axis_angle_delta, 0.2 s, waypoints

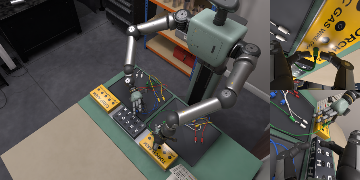R 620 -43 94, 25 89 -38, 69 11 71, 23, tips 0 -21 129, 23 99 132, 0 20 131, -23 99 132. L 709 142 67, 9 -24 -97, 86 50 -4, 23, tips 0 21 129, 23 -98 133, 0 -20 131, -23 -102 129. Base. Camera 1116 421 1271, -39 -44 -81, -73 68 -1

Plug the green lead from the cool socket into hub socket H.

right position: 0.0 0.0 0.0; gripper: 2.3; thumb: 0.0 0.0 0.0; index: 0.0 0.4 -0.4; middle: 0.0 0.0 0.0; ring: 0.0 0.4 -0.4
left position: -0.5 0.8 2.1; gripper: 2.3; thumb: 0.0 0.0 0.0; index: 0.0 -0.6 -0.5; middle: 0.0 0.0 0.0; ring: 0.0 -0.1 -0.1
base: 0.0 0.0 0.0
